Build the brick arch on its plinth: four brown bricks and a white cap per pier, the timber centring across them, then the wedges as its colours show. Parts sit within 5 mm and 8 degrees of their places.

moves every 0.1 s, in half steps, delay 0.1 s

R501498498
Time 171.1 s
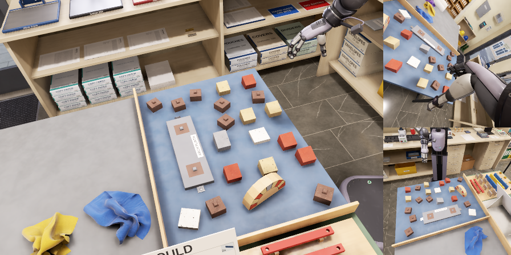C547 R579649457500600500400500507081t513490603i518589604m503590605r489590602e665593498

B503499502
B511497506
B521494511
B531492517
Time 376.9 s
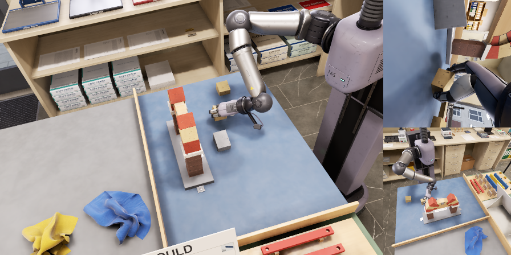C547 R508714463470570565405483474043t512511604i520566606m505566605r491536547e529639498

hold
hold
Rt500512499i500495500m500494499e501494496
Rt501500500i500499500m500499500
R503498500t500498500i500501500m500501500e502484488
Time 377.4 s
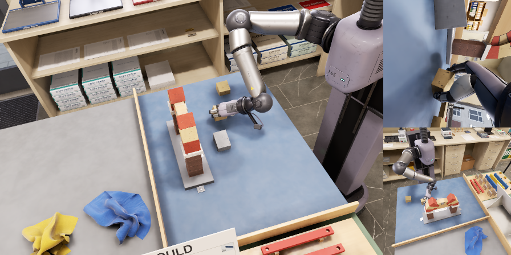C547 R508714463470570565405482474044t512510604i520567606m505567606r491536547e529639498

R503492500t500498500i500503500m500503500e503478487
R506474499t500497500i500504500m500504500e506460489
R507452501500502500500t501493500i500508500m500508500r500499502e511446496
R507440501497514497500r500499504e515434497
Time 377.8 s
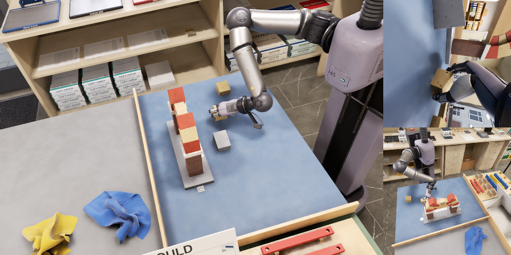C547 R508712463470570565405483474051t512507604i520570606m505570606r491536547e530633496

R504440501491532495500t501497500r501498505e519432490
R497454500482556493500r501499505e519444477
R492468501475576495500m501500500r500499504e515460476
R490478500470586496500r500500503e512472473
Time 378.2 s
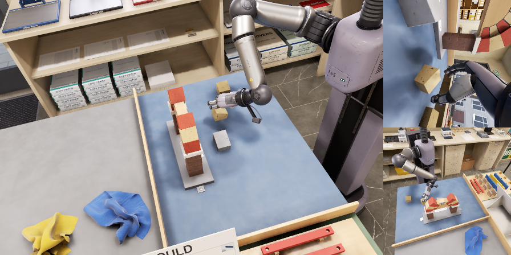C547 R509703464486575565401484496061t513502604i520576606m505576606r492534553e533623493

R492482501467590499500e507484485
R492484504467592502500e504492495
R492486504467592506500e503492500
R493486505468592510500e501498508
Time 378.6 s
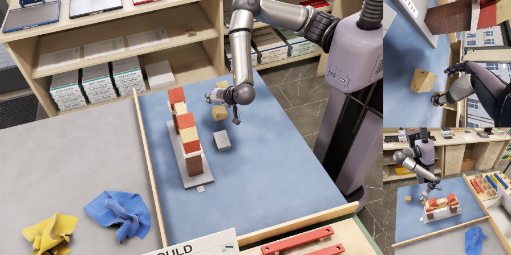C547 R508700464517586548414489550061t513502604i520576606m506575606r492534555e534621492

R493488505470590514500e497504516
R496492505475584515500e495510522
R496496505477574515500e495510522
R499500504484558513500
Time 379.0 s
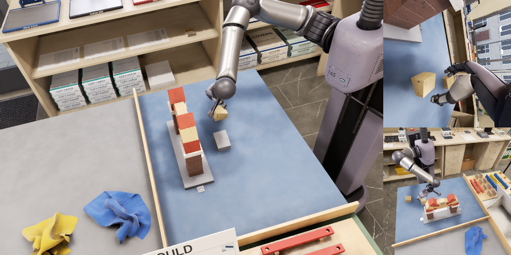C547 R507699464528594520451496587061t513502604i520576606m506575606r492534555e534622495

R500504503488542511500t500501500i500501500
R502506501494524508500t500505500i500499500m500498499r500500499
R503508500t500501500m500500499r500500501
Rr500500501
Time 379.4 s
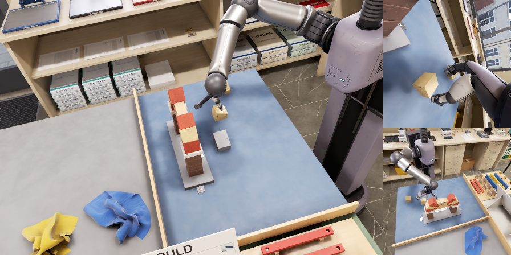C547 R506700464525597507474500596058t513505604i520576606m506574605r492534555e533623496

Rm500501500
hold
Rr500500499
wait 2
R503524500
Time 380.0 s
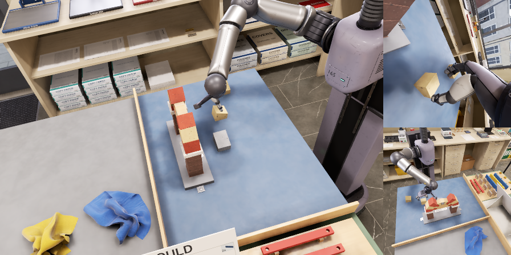C547 R506701464525597507474500597059t513504604i520575606m506575605r492534555e533623496

R503546500500498500500
R504560501e489532488
R503558500t500504500i500497500m500496501e489534488
R504542498t500512500i500490500m500488501e492526491
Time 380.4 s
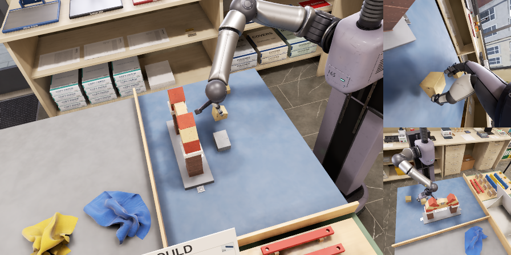C547 R506711464525596507473500596055t513506604i520573606m506573605r492534555e532627495

R504526498t500512500i500490500m500488500e495516493
Rt500511500i500489500m500488500
Rt500502500i500499500m500498499
Rt501511499i499496499m499494498r500500498
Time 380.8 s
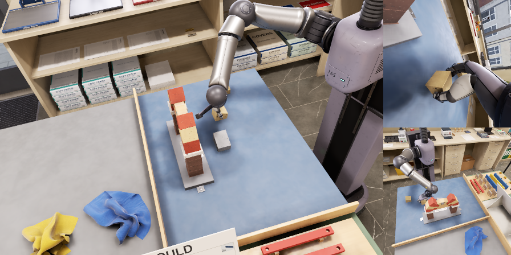C547 R506712464525597507473500596044t512510605i520567606m506567606r492534555e531629494

Rt502520496i499492498m499491497
Rt502522495i499490498m500489497r500500497
Rt502523495i499489498m500488497
Rr500500498
Rt502522496r500500498
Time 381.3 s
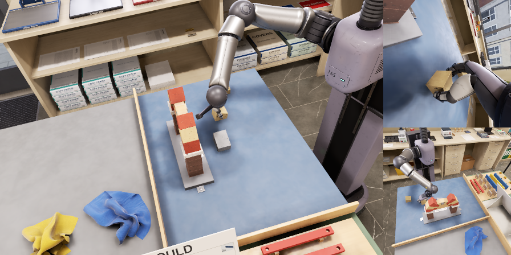C547 R506713464525597507473500596043t512511604i520567605m505567605r492534550e531629494

Rr500500498
hold
Rr500500498
hold
R501490498
R501472498r500501499
R501442496500494503500
R501406493498486509500e518448525
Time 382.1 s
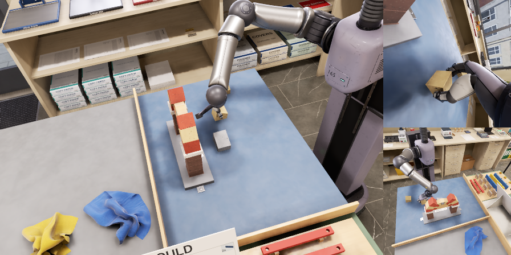C547 R506711464525597507473500596043t513511604i520567605m505566605r492534548e532627495

R500382490495474516500e528434538
R499372486490462525500r500501499e535428549
R497374482486452530500e540432556
R495378475482446532500e542440563
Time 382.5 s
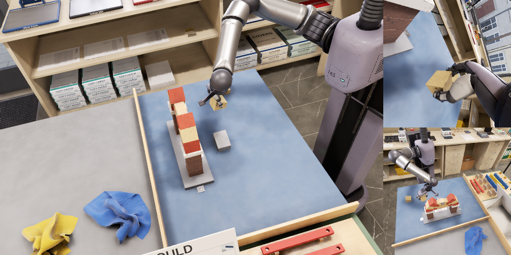C547 R505689462511599505454500589043t513511604i520567605m505566605r492536547e537615502

R490382471479444532500e542452563
R487384466478444531500e539466566
R480386461474444528500
R477390455471444526500
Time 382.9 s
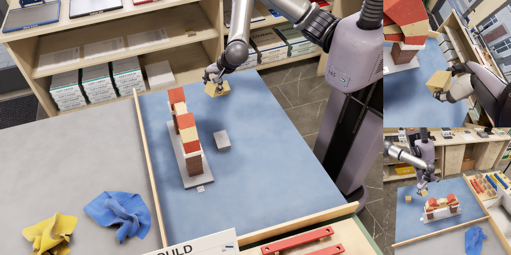C547 R502672457495600495430500572043t513511604i520567605m505566605r492536547e544608513

R474396450468444523500
R469400443468444520500t500523496
R464408437466444519500
R457416429465444515500
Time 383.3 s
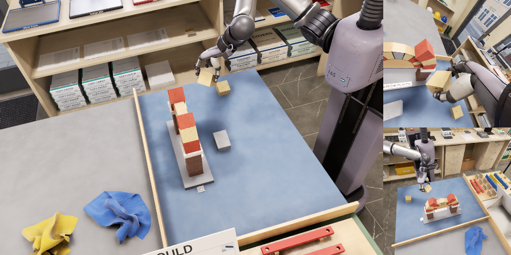C547 R497654448488596473410501544043t512511604i519567605m505566605r492536547e548608522

R452428422464444512500e484528510
R446440417462444508500
R441460411461444507500
R438484405459444503500
